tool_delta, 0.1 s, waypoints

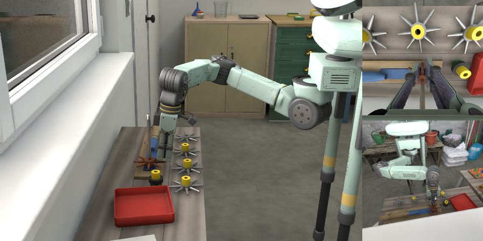R -52 584 1271, -12 99 1, -3 0 -100, 13. Base. Camera 644, 0 35 94, 100 0 0

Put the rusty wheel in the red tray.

R499500510500500500500 B500501500
